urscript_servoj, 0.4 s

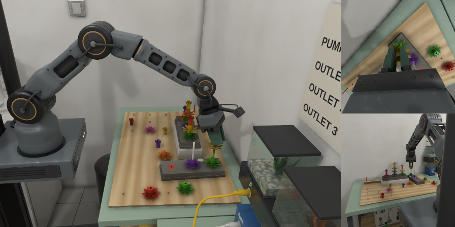R joints 9 42 77 -13 43 -148, 657 -128 140, 30 -20 -93, -55 -83 0, 13. Torso joints 521. Base. Camera 386 -848 613, 14 88 -45, 99 -14 3
servoj([0.1641, 0.7288, 1.3414, -0.2259, 0.7421, -2.5779])
rq_move(219)
set_torso([0.521])
set_base([0.000, 0.000, 0.0000])

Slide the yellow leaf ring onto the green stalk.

servoj([0.1633, 0.7371, 1.3509, -0.2312, 0.7240, -2.5705])
rq_move(255)
